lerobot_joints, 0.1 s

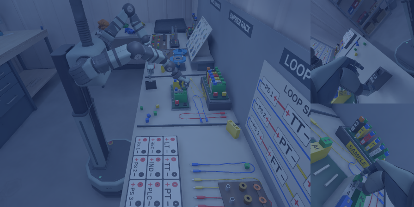R joints 109 -13 38 65 39 -1 -3, 621 33 98, 1 1 -100, 100 2 1, 6, tips 13 26 104, 13 51 105, 5 38 53, -8 36 47. L joints 141 30 -6 123 -17 -24 -103, 374 209 113, 0 0 -100, -8 100 0, 34, tips 13 -7 104, 13 -72 105, 5 -36 62, -8 -34 55. Torso joints 787. Base. Camera 508 -1075 796, -7 80 -59, 100 4 -7
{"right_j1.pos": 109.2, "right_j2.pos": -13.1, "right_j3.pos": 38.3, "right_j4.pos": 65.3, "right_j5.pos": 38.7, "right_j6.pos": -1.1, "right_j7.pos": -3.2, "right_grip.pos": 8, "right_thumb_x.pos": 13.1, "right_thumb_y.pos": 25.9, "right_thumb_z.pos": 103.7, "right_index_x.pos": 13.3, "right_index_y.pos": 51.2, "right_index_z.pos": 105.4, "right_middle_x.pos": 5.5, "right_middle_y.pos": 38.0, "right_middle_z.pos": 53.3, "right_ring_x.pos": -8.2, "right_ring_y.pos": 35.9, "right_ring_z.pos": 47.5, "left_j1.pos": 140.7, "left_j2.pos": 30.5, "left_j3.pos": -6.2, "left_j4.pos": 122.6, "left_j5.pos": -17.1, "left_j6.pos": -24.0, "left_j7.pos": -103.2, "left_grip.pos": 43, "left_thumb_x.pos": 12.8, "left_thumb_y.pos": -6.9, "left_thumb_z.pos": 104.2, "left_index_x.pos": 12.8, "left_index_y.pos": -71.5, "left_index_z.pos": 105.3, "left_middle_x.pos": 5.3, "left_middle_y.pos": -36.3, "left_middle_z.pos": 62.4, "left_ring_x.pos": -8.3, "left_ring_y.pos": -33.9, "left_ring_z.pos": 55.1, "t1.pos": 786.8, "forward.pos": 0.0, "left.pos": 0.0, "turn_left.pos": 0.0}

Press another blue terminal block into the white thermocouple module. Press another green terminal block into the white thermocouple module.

{"right_j1.pos": 107.0, "right_j2.pos": -13.3, "right_j3.pos": 37.4, "right_j4.pos": 63.8, "right_j5.pos": 37.8, "right_j6.pos": -2.0, "right_j7.pos": -4.1, "right_grip.pos": 0, "right_thumb_x.pos": 17.0, "right_thumb_y.pos": 61.2, "right_thumb_z.pos": 85.0, "right_index_x.pos": 20.8, "right_index_y.pos": 15.5, "right_index_z.pos": 83.8, "right_middle_x.pos": 5.5, "right_middle_y.pos": 38.0, "right_middle_z.pos": 52.3, "right_ring_x.pos": -8.2, "right_ring_y.pos": 35.9, "right_ring_z.pos": 46.5, "left_j1.pos": 140.4, "left_j2.pos": 30.3, "left_j3.pos": -5.8, "left_j4.pos": 121.9, "left_j5.pos": -17.1, "left_j6.pos": -24.5, "left_j7.pos": -102.7, "left_grip.pos": 42, "left_thumb_x.pos": 12.9, "left_thumb_y.pos": -7.0, "left_thumb_z.pos": 104.2, "left_index_x.pos": 12.8, "left_index_y.pos": -72.1, "left_index_z.pos": 105.3, "left_middle_x.pos": 5.4, "left_middle_y.pos": -36.1, "left_middle_z.pos": 61.7, "left_ring_x.pos": -8.3, "left_ring_y.pos": -33.9, "left_ring_z.pos": 55.2, "t1.pos": 785.7, "forward.pos": -0.1, "left.pos": 0.0, "turn_left.pos": 0.0}
